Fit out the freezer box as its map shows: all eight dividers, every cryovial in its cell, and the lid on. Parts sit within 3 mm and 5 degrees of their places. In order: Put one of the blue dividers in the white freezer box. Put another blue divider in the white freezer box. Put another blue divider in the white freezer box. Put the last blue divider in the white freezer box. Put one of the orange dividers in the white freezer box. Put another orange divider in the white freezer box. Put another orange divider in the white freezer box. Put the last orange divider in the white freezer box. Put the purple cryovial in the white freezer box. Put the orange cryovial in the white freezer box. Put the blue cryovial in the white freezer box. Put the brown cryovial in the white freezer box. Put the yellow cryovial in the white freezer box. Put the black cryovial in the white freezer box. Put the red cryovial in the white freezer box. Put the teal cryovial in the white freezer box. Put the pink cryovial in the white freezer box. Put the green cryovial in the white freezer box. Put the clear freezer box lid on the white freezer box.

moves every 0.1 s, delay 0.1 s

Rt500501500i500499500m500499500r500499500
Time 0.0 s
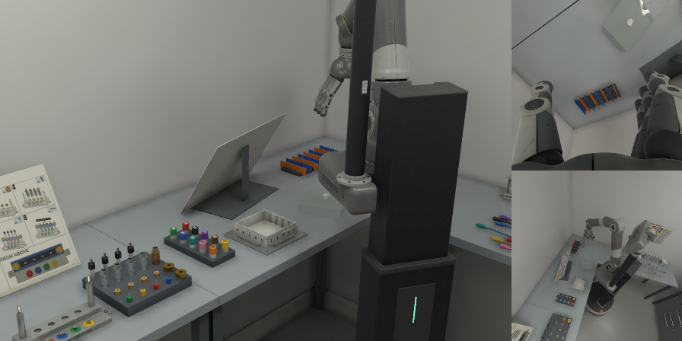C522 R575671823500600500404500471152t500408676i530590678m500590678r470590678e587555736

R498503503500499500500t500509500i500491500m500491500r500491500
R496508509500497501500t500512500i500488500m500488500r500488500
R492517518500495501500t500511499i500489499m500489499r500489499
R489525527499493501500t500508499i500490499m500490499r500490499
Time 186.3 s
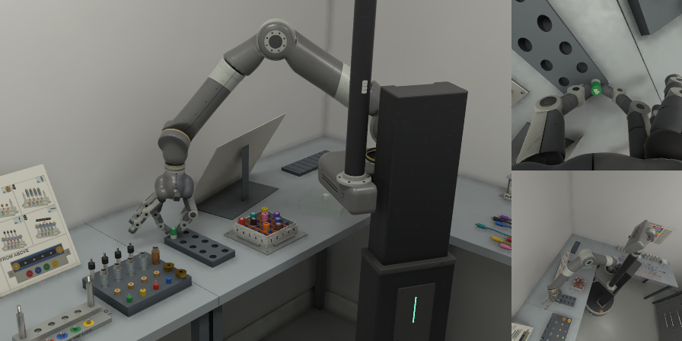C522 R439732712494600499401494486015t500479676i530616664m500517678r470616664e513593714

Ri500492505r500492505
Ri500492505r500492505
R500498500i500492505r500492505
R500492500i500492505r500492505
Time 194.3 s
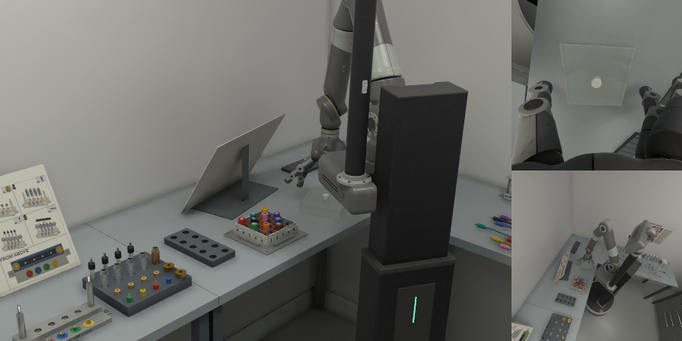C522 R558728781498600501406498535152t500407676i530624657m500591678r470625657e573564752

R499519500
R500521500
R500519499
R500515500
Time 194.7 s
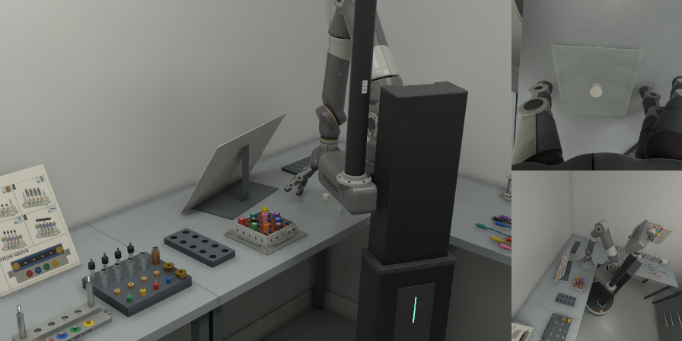C522 R558736781499600500406499535152t500407676i530624657m500591678r470625657e569570760

R500508500
hold
hold
Rt500505500m500495500
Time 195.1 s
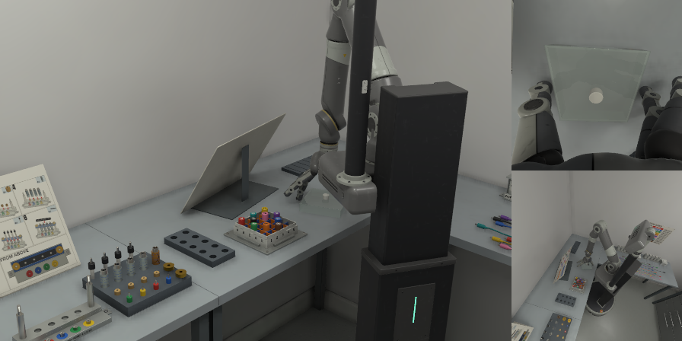C522 R558739781498600501406498535152t500407676i530624657m500591678r470625657e568573764

hold
Rt500505500m500495500
Rt500504500m500495500
Rt500504500m500495500
Rt500504500m500495500
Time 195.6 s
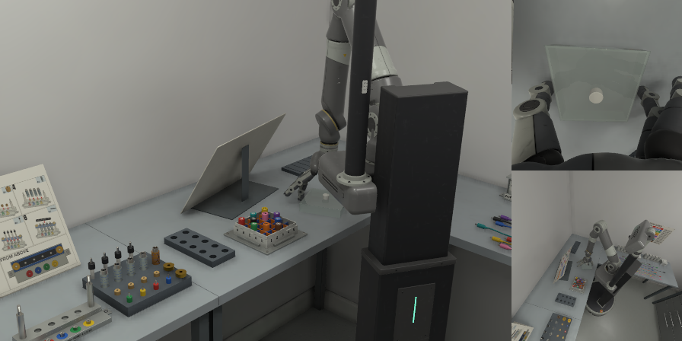C522 R558739781498600501406498535145t500414676i530624657m500582678r470625657e568573764

Rt500503500m500496500
Rt500503500m500496500
Rt500499500m500500499
Rt500502501i500499502m500494501r500498502
Rt500507502i500495504m500488503r500493506
Rt500511503i500493506m500483504r500493506
Ri500492506m500485503r500492506
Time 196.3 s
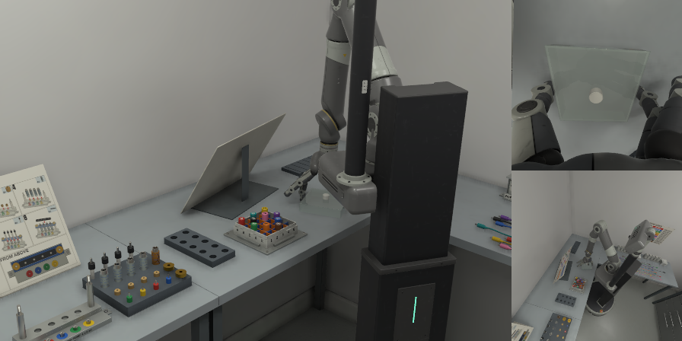C522 R558739781499600501406498535137t500417676i530623658m500577678r470623659e568573764

Rt500512502i500492506m500484502r500492506
Ri500492506r500492506
Rt500511502i500492505m500483502r500492505
Rt500510502i500492505r500492505
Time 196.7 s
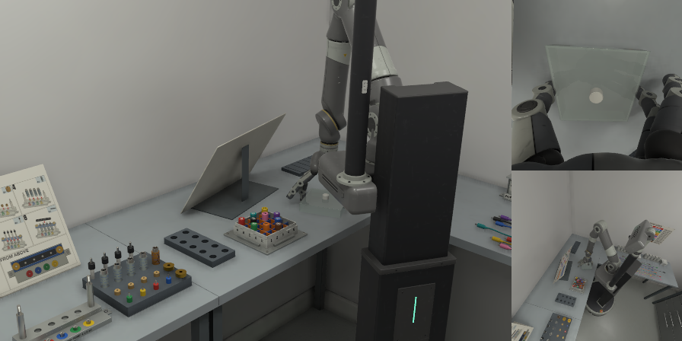C522 R558739781498600501406498535135t500419676i530613666m500577678r470613666e568573764

R500499500i500492505r500492505
R500492500i500492505r500492505
R500482500i500492505r500492504
R500472499i500492504
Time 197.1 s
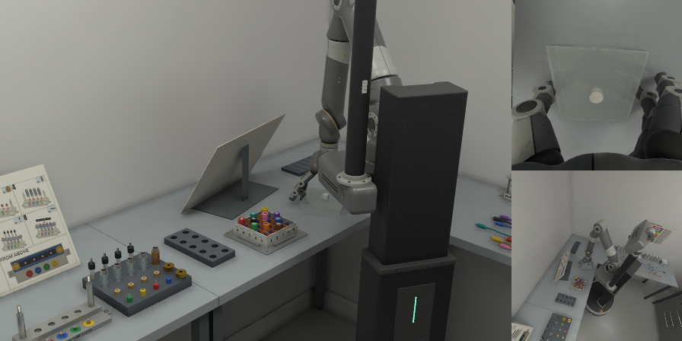C522 R558738781498600501406498535135t500419676i530604672m500577678r470603673e568572762

R498465498
R489466492500502500500i500496502r500496501
R479473483500504500500
R469486475500506499500
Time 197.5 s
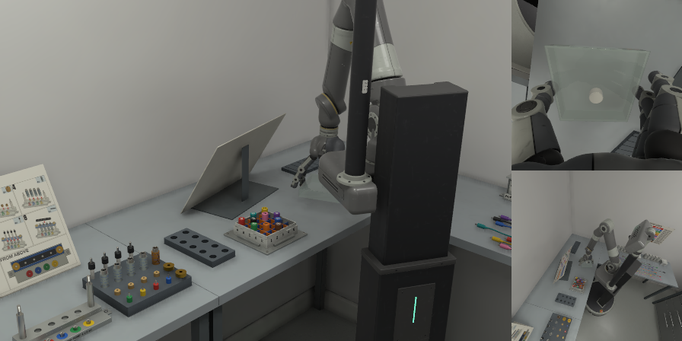C522 R556724779498600501407498536135t500418676i530596676m500576678r470597675e573562748

R462496469499507499500
R460500466499508500500
R462500465500508501500
R465500463500508501500e478500476
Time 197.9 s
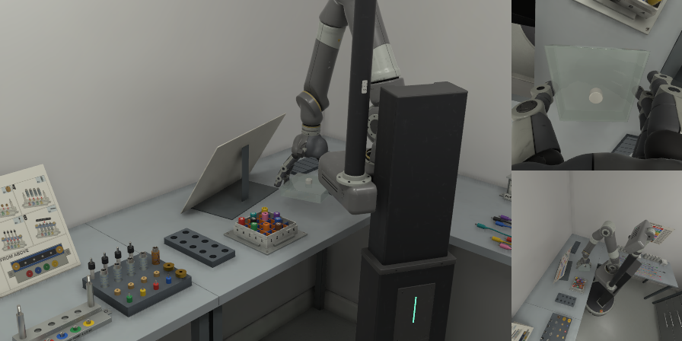C522 R540720766499600501411499546135t500418676i530595676m500576678r470594676e564560737

R466500461499507500500
R465500460499507500500
R467499460500508501500
R468499460500508501500
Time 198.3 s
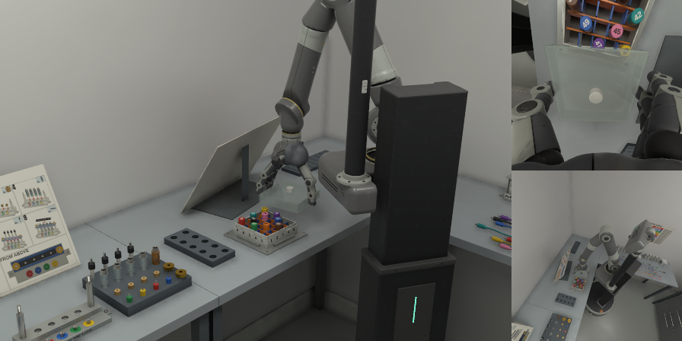C522 R524721749500600501418499557135t500418676i530595676m500576678r470594676e555560725

R469500460499507501500
R474502466499506500500
R480503474500505500500
R488504484500503501500
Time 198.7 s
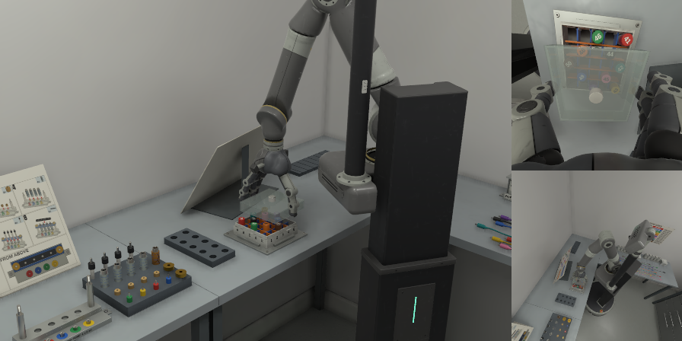C522 R511721732500600501425499566135t500418676i530595676m500576678r470594676e548561714

R494504492
R498503497
hold
hold
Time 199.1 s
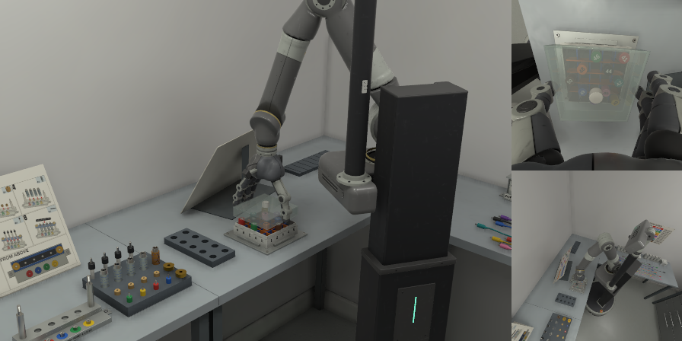C522 R507723728499600501427498568135t500418676i530595676m500576678r470594676e545563712

hold
hold
R500500500
R500502500
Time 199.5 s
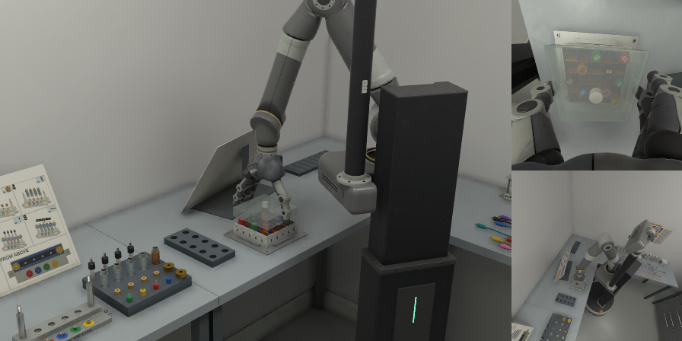C522 R507723728499600501426498568135t500418676i530595676m500576678r470594676e545563712

R501505500
R501506500499501500500
R501505499
R500504500
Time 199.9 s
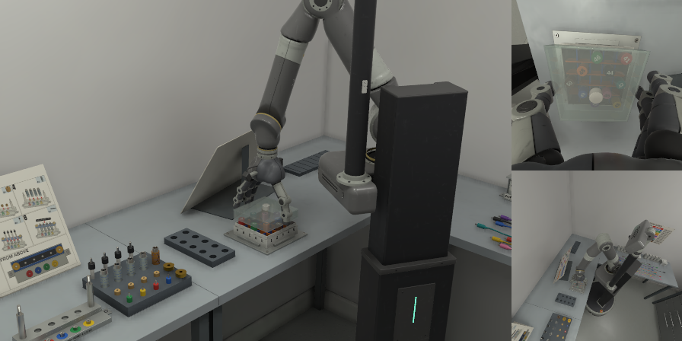C522 R507725727499600500427499568135t500418676i530595676m500576678r470594676e543564713

R500505500
R500505500
R500505500
R500505500
